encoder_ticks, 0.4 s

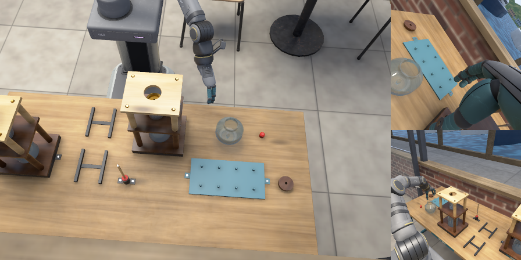R joints -80 51 -47 77 20 33 27, 466 417 263, 1 -1 -100, 97 26 0, 73, tips 13 -4 104, 18 82 105, 3 82 105. Torso joints 577. Base. Camera 1097 382 1206, -45 0 -90, -6 100 3
1132,2629,1515,2930,2280,2419,2352,73,13,-4,104,18,82,105,3,82,105,577,0,0,2048

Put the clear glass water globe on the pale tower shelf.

1131,2628,1515,2930,2279,2419,2352,73,13,-4,104,18,82,105,3,83,105,577,57,27,2048
